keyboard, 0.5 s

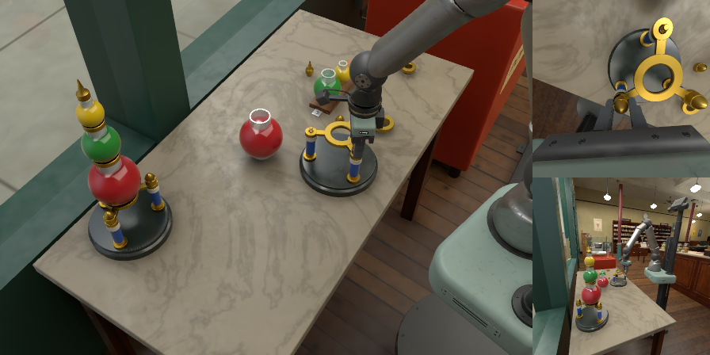R 180 944 866, 0 100 0, 6 0 100, 24. Base. Camera 1085, -2 77 64, 100 3 0

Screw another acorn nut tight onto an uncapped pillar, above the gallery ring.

> e48 x24
